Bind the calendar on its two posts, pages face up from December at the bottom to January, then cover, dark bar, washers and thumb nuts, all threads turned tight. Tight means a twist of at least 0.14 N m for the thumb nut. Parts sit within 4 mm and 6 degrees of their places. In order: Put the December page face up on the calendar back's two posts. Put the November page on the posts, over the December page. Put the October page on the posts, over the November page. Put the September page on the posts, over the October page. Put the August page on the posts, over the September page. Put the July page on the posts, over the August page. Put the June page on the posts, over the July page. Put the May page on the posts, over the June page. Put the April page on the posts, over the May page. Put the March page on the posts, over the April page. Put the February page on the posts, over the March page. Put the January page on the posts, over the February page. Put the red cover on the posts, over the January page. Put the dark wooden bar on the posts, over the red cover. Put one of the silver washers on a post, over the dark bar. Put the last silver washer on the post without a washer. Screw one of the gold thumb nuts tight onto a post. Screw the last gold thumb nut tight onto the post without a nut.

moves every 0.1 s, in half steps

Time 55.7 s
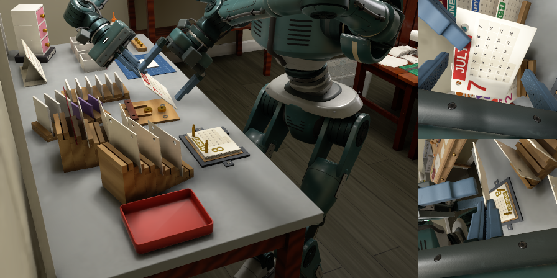C530 R462611517572558462433571479001e440570611 L468617513433571479568571521110e552552472

L489510496
L496504499499502502500
hold
L500500500500500500500
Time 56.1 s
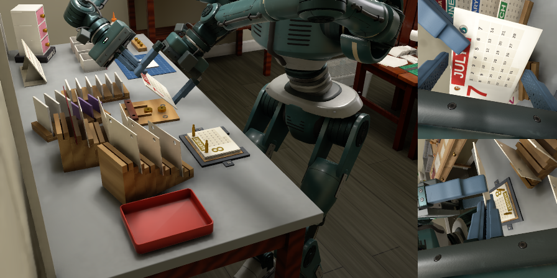C530 R462611517572558462432571479001e440570611 L467618512432570479567571520110e551554472

L499498502500500500485
L499498502500500500500
hold
hold
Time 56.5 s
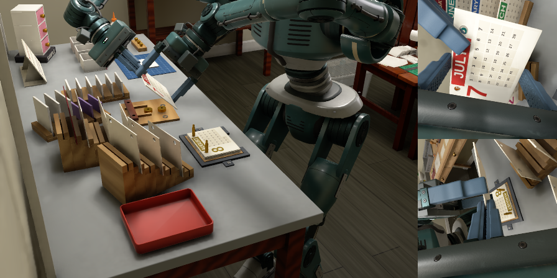C530 R462611517572558462432571479001e440570611 L467618513432570479568571520100e551554472

L500500500
L500500500500500500494
hold
hold
R500500500500500500515
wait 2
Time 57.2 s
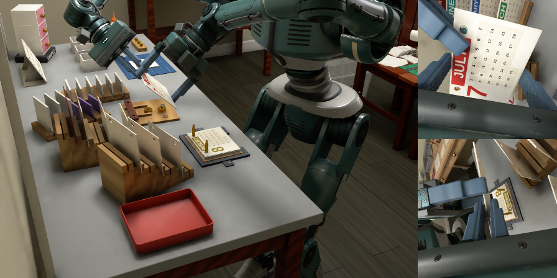C530 R462611517572558462433571479015e440570611 L467618513432570479568571520099e551554472

hold
R491492503
R475480513
R467460517496500507500
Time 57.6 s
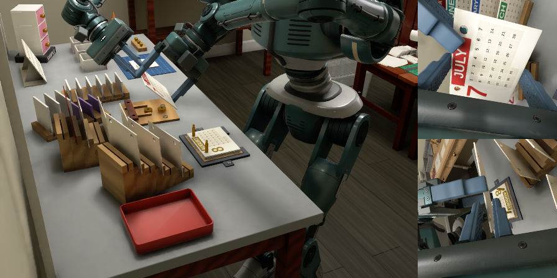C530 R461610518572558462433571479016e440570611 L467618513432570479568571520099e551554472

R469440511492502519500e509470519
R465446506487500527500 L506488502501500496500
R451474504486500533500 L513466504506498487500
R430510503485500535500 L528468511509496478500
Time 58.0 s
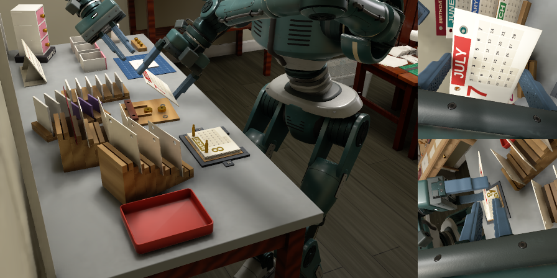C530 R451600520561566457421556474016e441565615 L468615513435573480570568522099e553552472

R417530506486498538500 L546494520512496468500e509478505
R410542506486498538500 L563532526513496464500e499496504
R408544505488498538500 L572562531516494463500
R408544505490498539500 L577584534516494463500
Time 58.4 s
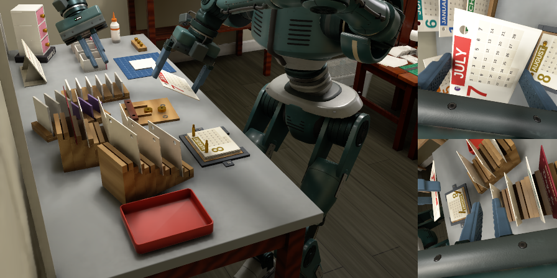C530 R433608521543576450410530468016e441567617 L480620518455588486583547530099e553551473

R410542506492496539500 L579588535514494462500
R427544505493496537500 L579586535514494462500
R455548503494496532500e501508511 L581586536514494460500
R481540500496498520500e501502509 L578586532514494462500
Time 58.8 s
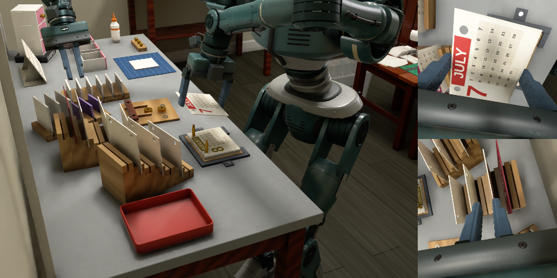C530 R419617522524581447407504465016e441569618 L496638526481598494591520537099e549559472

R494518500497500510500e501502509 L566580529511494466500
L548560521508496473500
L524530511
hold
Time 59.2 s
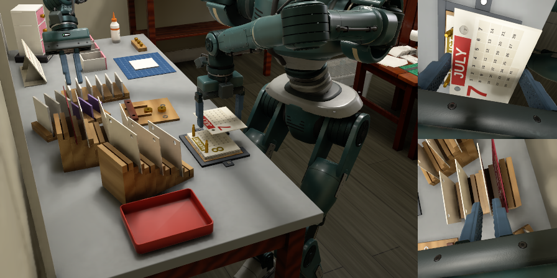C530 R418620522520582446406500465016e441570619 L506651530499600500591501540099e545568472

hold
hold
R505516489 L490504484
R509532478 L480508471
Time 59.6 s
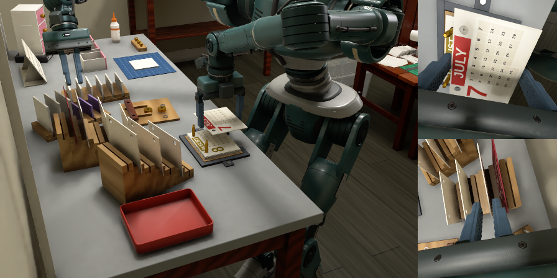C530 R418620521520582446406500465016e441570618 L506651529499600500592501540099e545568472

R513544473 L477510468
R511540476 L481508473500502500500
R511528485 L488510484
R505514491500500500484 L495512494
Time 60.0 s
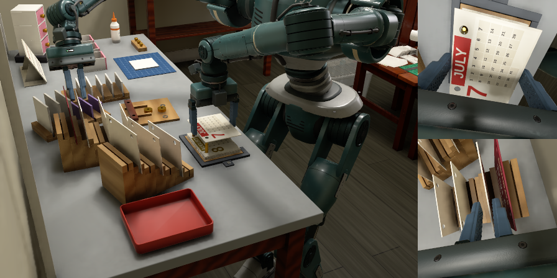C530 R420628516520582446406500465016e440572614 L502653524500600500592500539099e547570470

L500518500
L500522500
L500518500
L500510500
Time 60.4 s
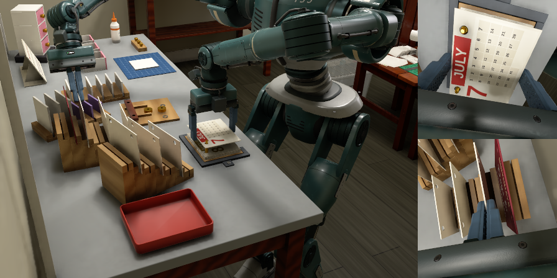C530 R421629516520582446406500465002e440572614 L502657524500600500592501539099e546572470

hold
hold
hold
L500512500
L500524500
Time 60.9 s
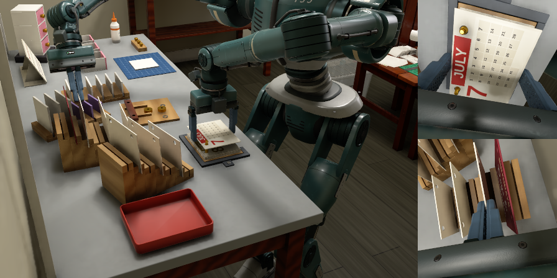C530 R421629516520582446406500465001e440572614 L502658524499600500592501539099e546573470

R500500500 L500522500
L500512500500500500511
hold
hold
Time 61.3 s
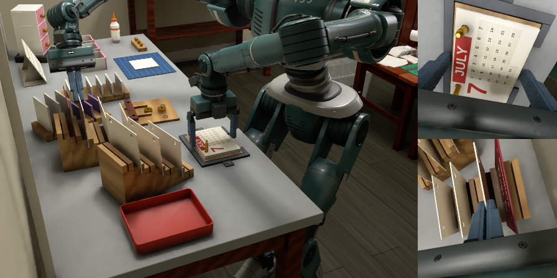C530 R421629516520582446406500465001e440572614 L502661524499600500592501539110e545575471

hold
R500498500 L500496500
R500490500 L500480500
R500476500 L500460500e506470500
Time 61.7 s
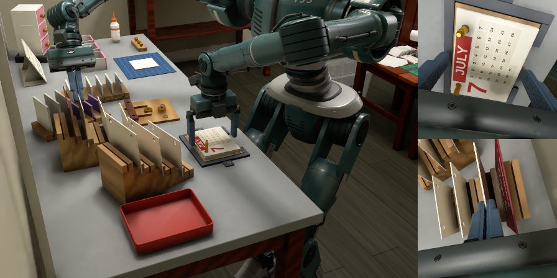C530 R421628516520582446406500465001e440572614 L502660524499600500592501539110e545574471

R500450500 L498434499498500506500
R500426500 L496416499496502511500
R504408499501500498500e508464500 L494406498494502521500
R515408500502502494500e508462496 L491406495489504528500
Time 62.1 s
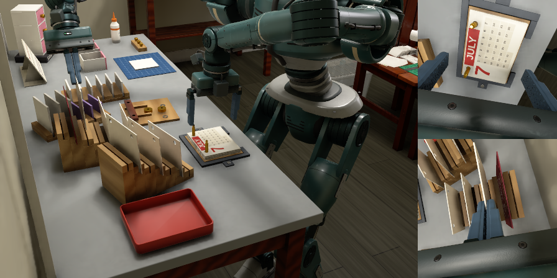C530 R421614516521582446406500465001e441567614 L501644523491600497592509538110e550563470

R534432500503502484500 L483412495488504532500
R552462499504502474500 L471414491489506534500
R569490500506502466500 L456422486489506534500
R580500500509504463500 L443428480487504534500
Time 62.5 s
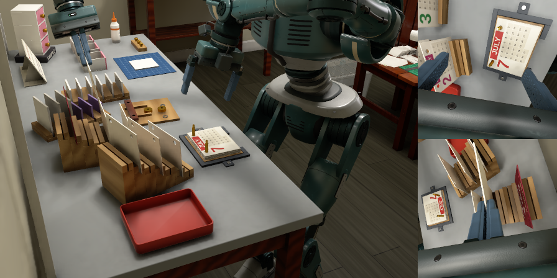C530 R429605516530580448407513466001e442564614 L497628522470595491589531534110e556552469

R582506500510504461500 L432436477487504534500e512468510
R581506502512504460500 L424438474487504536500
R583506503512502460500 L422440474487504536500
R581506502514500462500 L430450476486504533500
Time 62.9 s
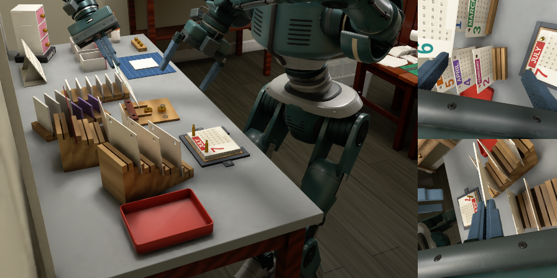C530 R448606516553571454415544472001e441566614 L481613517445582483577558527110e558546471

R577508501516500463500 L451480483489504528500
R568512502516500463500e496506484 L475512492492502520500
R544522501513500471500e496508484 L492520498496502511500
R518528501509500478500
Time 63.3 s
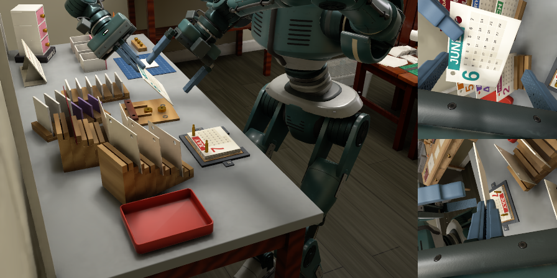C530 R461609517569561461429567478001e440568612 L474612514433571479568570521110e557548472

R504520501505500489500 L500502500
hold
hold
hold
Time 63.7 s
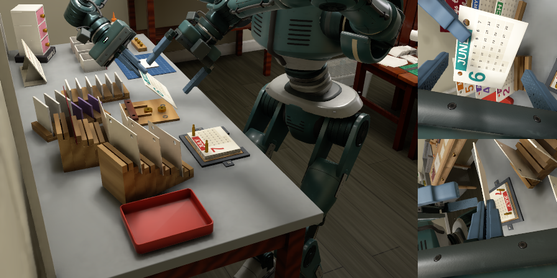C530 R462611517572558462432571479001e440569611 L474612514432571480568571521110e557548471

L488510498
L476518497
L468526494
L467528492499500502500
